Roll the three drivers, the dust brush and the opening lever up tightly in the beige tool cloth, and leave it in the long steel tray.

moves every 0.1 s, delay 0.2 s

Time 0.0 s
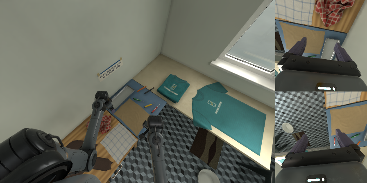C557 R518688289500600500424500565094e523651200 L436707340500600500424500565094e429656250 E540557

hold
B501499502
B503497507
B507495514
B510492520
B514489527
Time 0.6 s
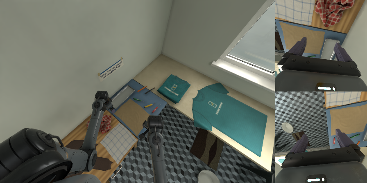C557 R518688289500600500424500565094e523651200 L436707340500600500424500565094e429656250 E540557

B517487534
B520485540
B523483545
B526481551
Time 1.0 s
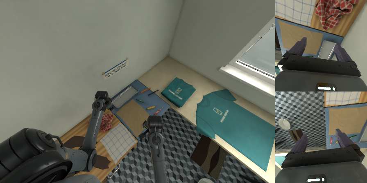C557 R523687291500600500422500562094e532649202 L439706338500600500422500562094e436654248 E540557

B528479557
B531478562
B534476566
B536475569
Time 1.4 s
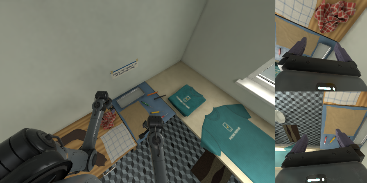C557 R522687290500600500422500563094e527649200 L438705339500600500422500563094e433654249 E540557

B537474572
B538473576
B540471579
B541471580
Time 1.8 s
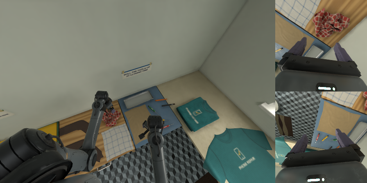C558 R523688291500600500420500560094e534650203 L437706336500600500420500560094e437655246 E540557

B542471581
B542471582
B542471582
B542471582
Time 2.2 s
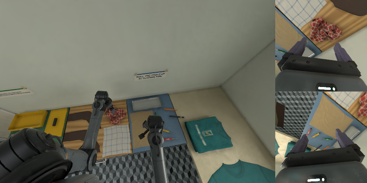C557 R526688293500600500422500563094e531650203 L442707342500600500422500563094e437655252 E540557

B542471581
B541471580
B540472577
B538473574
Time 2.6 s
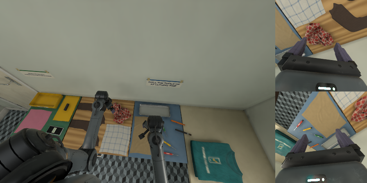C557 R521687289500600500422500562094e527649199 L437706337500600500422500562094e433654247 E540557

B536474572
B534476568
B532477564
B530478559
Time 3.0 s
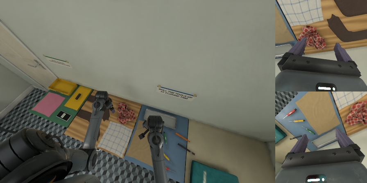C557 R522686290500600500421500561094e532648202 L437704337500600500421500561094e435653246 E540557

B528480554
B525482548
B521484543
B518486537
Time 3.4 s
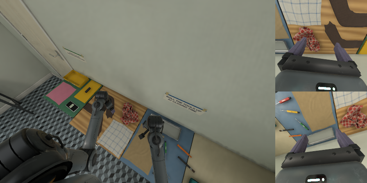C557 R521687289500600500422500562094e528650199 L437706337500600500422500562094e433655247 E540557

B515488531
B512491524
B509493517
B505496511
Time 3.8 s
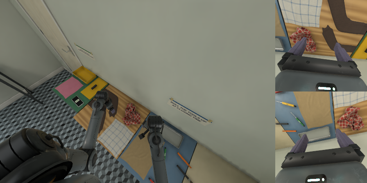C557 R524686289500600500423500564094e530648200 L440704339500600500423500564094e435653248 E540557

hold
hold
hold
hold
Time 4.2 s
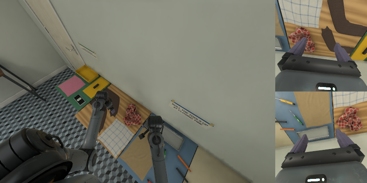C557 R525685288500600500424500565094e531648199 L442704338500600500424500565094e437653248 E540557

hold
R500503500 L500499500
R500507500e500507500 Le500507500
R500511500e500513500 Le500513501
R500514500e500516500 Le501516501
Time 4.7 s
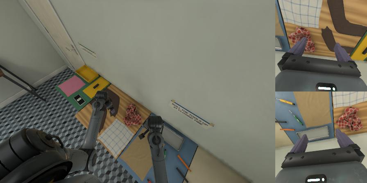C557 R525686288500600500424500565094e531648199 L442704338500600500424500565094e437653248 E540557

R500516500e500517500 Le501517502
R500517500e500517500 Le500517502
R500516500e500516500 Le500516503
R500513500e500514500 L500500500e501514503
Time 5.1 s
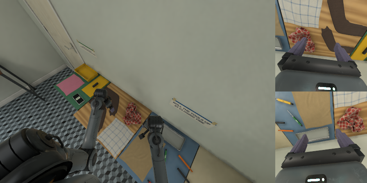C557 R526688291500600500423500564094e532649202 L443698340500600500423500564094e438654250 E540557

R500509500e500510500 L500501500e501511502
R500505500e500505500 Le500505501
hold
hold
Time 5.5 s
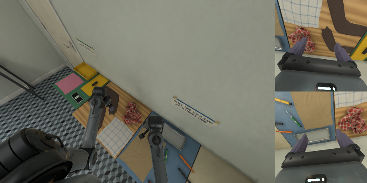C557 R522686289500600500424500565094e527648201 L439692340500600500424500565094e433653251 E540557

hold
E498501
E482505
E453513
E420523
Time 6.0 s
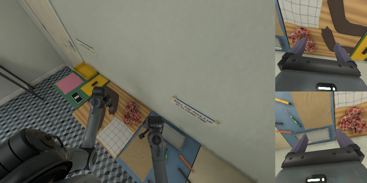C557 R521686289500600500424500565094e527648201 L439692340500600500424500565094e433653251 E540557

E394530
E385533
E394530
E421523
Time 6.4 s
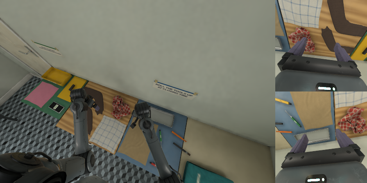C562 R505684292500600500408500540094e536647209 L411690316500600500408500540094e431652230 E520563

hold
hold
hold
hold
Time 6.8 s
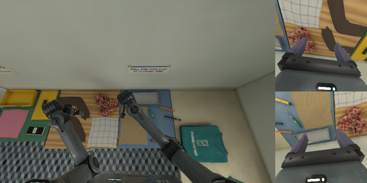C568 R480685294500600500400500503094e540647228 L384691282500600500400500503094e435652209 E501569

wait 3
R500502500 L500501500
R500507500e500507500 L500507500e500507500
R500515500e500516500 L500515500e500516500
R500522499e500521500 L500522499e500521500
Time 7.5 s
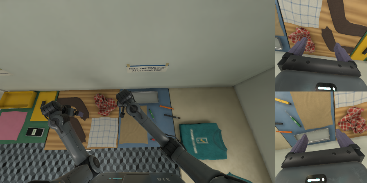C568 R479685293500600500400500501094e540647229 L383691279500600500400500501094e436652207 E500569

R500525500e501521499 L500525500e500521499
R500524500e501521500 L500523500e500520500
R500521500e500520500 L500521500e500520500
R500520500e500520500 L500520500e500520500
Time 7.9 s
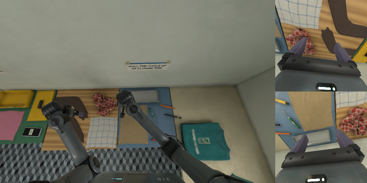C569 R482688292500600500400500501094e543650227 L386693278500600500400500501094e438655206 E500569

R500518500e500520500 L500518500e500520500
R500512500e500519501 L500512500e499519501
hold
hold
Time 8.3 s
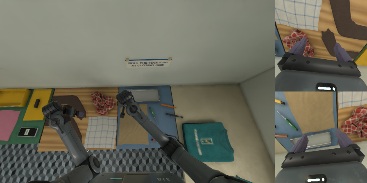C568 R481687297500600500400500501094e543647232 L385692282500600500400500501094e438652210 E500569

hold
hold
hold
R516505498500500500460 L510503504500508500460
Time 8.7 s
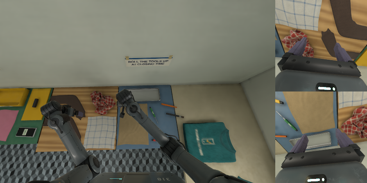C569 R482682289500600500400500500094e543645225 L386688275500600500400500500094e439650203 E500569

R533510496500500500460 L520504508500516500460
R547513494500500500460 L526505509500518500460
R551514494 L523505508500518500500
R551515494 L522504509500519500460
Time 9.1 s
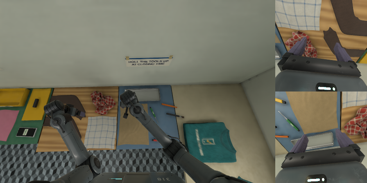C569 R489684288500600500400500500094e548646222 L390689276500600500401500512093e440650203 E500569

R552515494500500499460 L523504509500519500466
R553515494500500499460 L523505509500518500500
R552516494 L523505509500518499500
R551516494 L523505509500518499500
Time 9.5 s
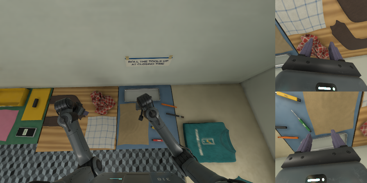C569 R511691286500600500400500500057e559649210 L400691280499600500408500540054e442650201 E500569

R552515494 L522505510500518500500
R552515494 L522505509500518500500
R552516494 L522504509501518500500
R552516494 L523505509501518500500
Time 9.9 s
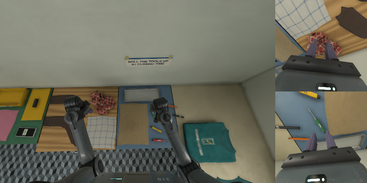C569 R538698283500600500400500500031e564649195 L412693285500600499426500567030e444649202 E500569

R552516494 L523506508500519500500
R551517495 L522505509500519500500
R550517495 L522505510500518500500
R543517495 L523506509500518499500
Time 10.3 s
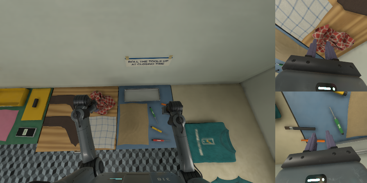C569 R558705280500600500400500500031e562649190 L421695288500600500445500583030e444649202 E500569

R534515496500497500500 L523506509500518499500
R519509498500482500500 L522507509500518500500
R506503500500465499500 L521507509500518500500
R500500500500457499500 L521509508500518500500
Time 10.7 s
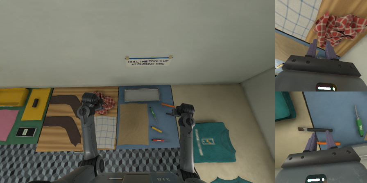C569 R577712278499600500400499498031e558649190 L431698292500600500470500595030e444649204 E500569

R501500500500457500500 L519511507500517500500
R500500501500457500500 L511507504500511500500
R499500501500457500500
R499500500500457500500 L500500500
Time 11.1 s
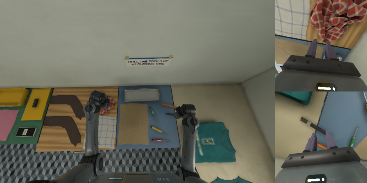C569 R579713278500600500418500442031e558649191 L440702296499600500497500600030e442649207 E500569

R500500499500460500500
R500500500500475500500
R500500500
hold
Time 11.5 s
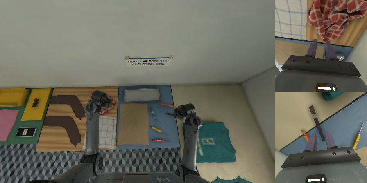C569 R579713278501600500475500403031e559649193 L441702296500600500501500600030e442649208 E500569

hold
hold
hold
hold
hold
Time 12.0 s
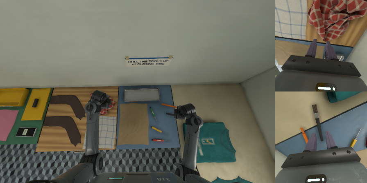C569 R579713278500600500477500403031e559649193 L441702296500600500500500600030e442649208 E500569

hold
R503512502
R505524504
R505525504500501500500
R503522503
R501518501
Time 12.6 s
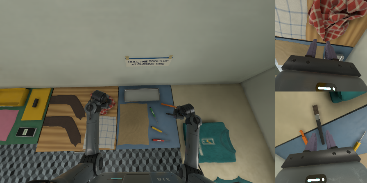C569 R580720279500600500477500403031e563649194 L441702296500600500500500600030e442649208 E500569

R501514500
R501508500
hold
hold
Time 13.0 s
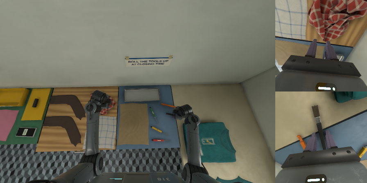C569 R581727279500600500476500403031e569649195 L441702296500600500500500600030e442649208 E500569

R499500500500500500468
hold
hold
hold
hold
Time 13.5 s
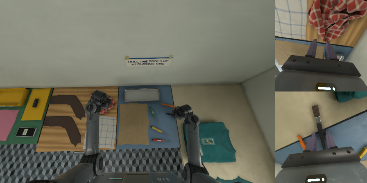C569 R581727280500600500476500403031e569649195 L441702296500600500500500600030e442649208 E500569

hold
hold
hold
R492487500
R482475499
